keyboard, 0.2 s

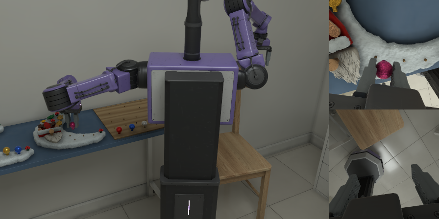R 464 583 1697, 0 100 0, 100 0 -2, 94. L -438 836 1504, 1 100 0, 100 -1 -5, 28. Base. Camera 927, 0 45 89, 100 -1 0

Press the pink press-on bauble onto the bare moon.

L> a5 f4 s3 x27
